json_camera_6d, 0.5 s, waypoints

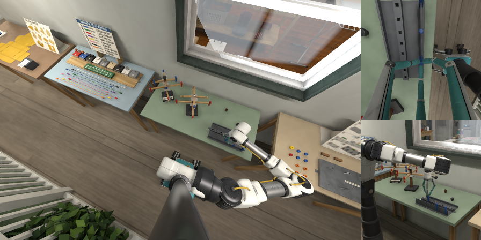R 411 171 1059, 0 38 93, -81 55 -22, 8, tips 0 -9 199, 10 6 199, -10 5 199. Base. Camera 1178, -1 -38 -92
{"arm": {"position": [0.411, 0.171, 1.059], "rotation": [0.588, 0.747, -0.310, -0.809, 0.545, -0.220], "gripper": 0.008, "thumb": [0.000, -0.009, 0.199], "index": [0.010, 0.006, 0.199], "middle": [-0.010, 0.005, 0.199]}, "base": [0.000, 0.000, 0.000]}

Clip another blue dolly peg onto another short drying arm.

{"arm": {"position": [0.371, 0.059, 0.989], "rotation": [0.663, 0.689, -0.292, -0.749, 0.611, -0.256], "gripper": 0.000, "thumb": [0.000, 0.000, 0.196], "index": [-0.004, -0.002, 0.193], "middle": [0.005, -0.002, 0.193]}, "base": [0.000, 0.000, 0.000]}
